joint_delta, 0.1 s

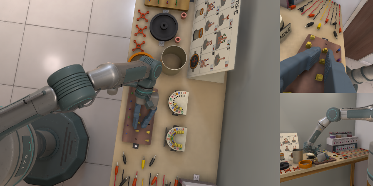R joints -35 82 61 139 -84 145, 559 172 34, -7 -85 -53, -99 1 11, 15. Torso joints 380. Base. Camera 559 135 1301, 0 13 -99, 99 13 1

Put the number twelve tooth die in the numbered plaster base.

R500500501500501500500 B500500500
